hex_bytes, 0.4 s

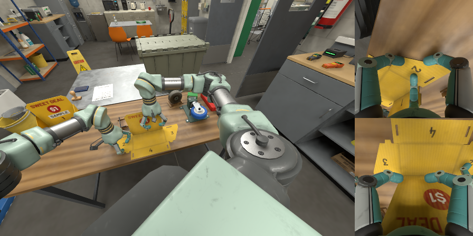R -123 493 411, 1 100 -7, -97 3 22, 49, tips 0 -32 133, 28 16 133, -28 16 133. L -294 571 321, 12 99 -2, -99 12 12, 43, tips 0 30 132, 25 -15 133, -25 -15 133. Base. Head -45 47. Camera 1404, 0 73 68, 100 0 0

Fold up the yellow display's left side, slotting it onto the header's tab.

8088027FD800800800A8C8008008008008008008008008007FA7F97BC800800800B35800800800800800800800800800800800800800800
